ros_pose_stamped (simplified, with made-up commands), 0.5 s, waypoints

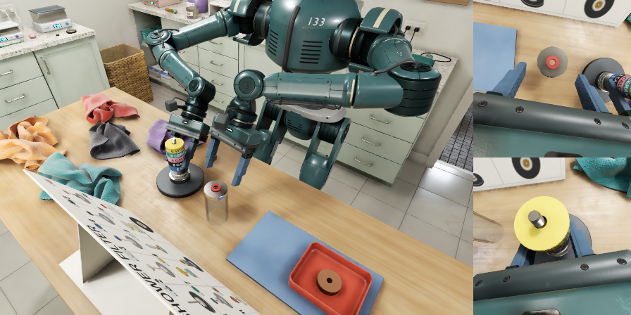R 544 -91 84, 69 13 -71, 17 -98 -2, 49. L 548 82 148, 43 -4 -90, -8 -100 0, 80. Base. Camera 918 413 610, -60 -47 -65, -62 78 1
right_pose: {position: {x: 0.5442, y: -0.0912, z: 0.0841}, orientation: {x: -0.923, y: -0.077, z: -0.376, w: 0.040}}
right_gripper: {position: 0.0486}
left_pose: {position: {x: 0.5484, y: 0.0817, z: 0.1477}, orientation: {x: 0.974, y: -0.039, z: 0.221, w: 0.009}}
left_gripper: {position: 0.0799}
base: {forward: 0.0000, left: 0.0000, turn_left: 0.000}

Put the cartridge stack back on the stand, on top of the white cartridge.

right_pose: {position: {x: 0.5440, y: -0.0913, z: 0.0690}, orientation: {x: -0.923, y: -0.073, z: -0.376, w: 0.039}}
right_gripper: {position: 0.0726}
left_pose: {position: {x: 0.5485, y: 0.0816, z: 0.1477}, orientation: {x: 0.975, y: -0.039, z: 0.221, w: 0.009}}
base: {forward: -0.0001, left: 0.0001, turn_left: 0.000}
